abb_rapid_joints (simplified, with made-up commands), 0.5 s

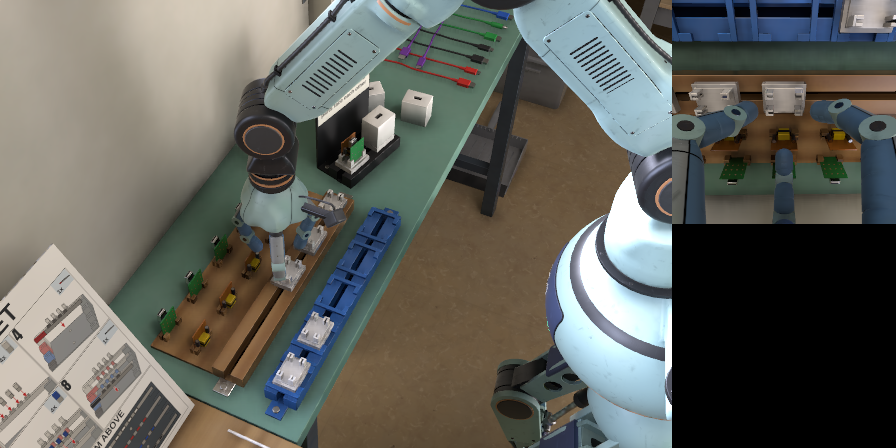R joints -9 30 105 0 39 -38, 471 82 73, 0 1 -100, 67 74 1, 53, tips 0 -34 147, 30 17 147, -30 17 147. Torso joints 292. Base. Camera 215 805 1031, 15 -63 -76, -97 -23 0
MoveAbsJ [-9.3,29.5,104.8,-0.4,39.1,-38.3], v10, fine, tool0;
g_MoveTo 53.1;
Set_thumb [0.0,-34.4,146.6];
Set_index [30.1,17.4,146.9];
Set_middle [-29.7,17.3,146.6];
Set_torso [292.1];
Set_base [0.0,0.0,0.0];

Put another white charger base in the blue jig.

MoveAbsJ [-9.5,30.2,105.2,-1.4,37.7,-37.2], v20, fine, tool0;
g_MoveTo 53.0;
Set_thumb [0.0,-34.5,146.6];
Set_index [30.3,17.3,146.8];
Set_middle [-29.9,17.3,146.5];
